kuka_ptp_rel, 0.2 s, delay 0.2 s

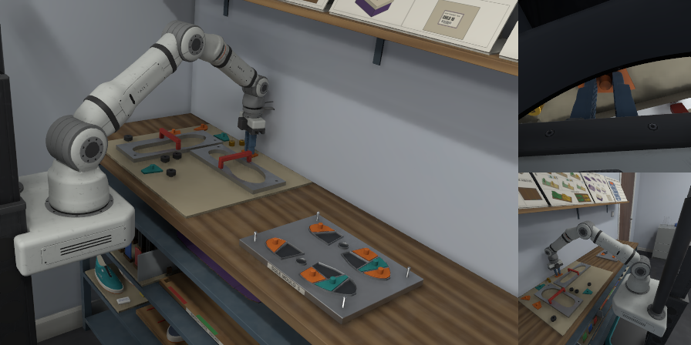R joints -12 53 71 0 56 25, 714 144 28, 0 0 -100, -22 -98 0, 17. Torso joints 508. Base. Camera -442 -1271 763, 59 69 -41, 78 -62 9

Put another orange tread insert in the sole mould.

PTP_REL {A1 0.04, A2 -0.50, A3 -0.07, A4 0.00, A5 0.56, A6 -0.04}
GRIP(0.4)
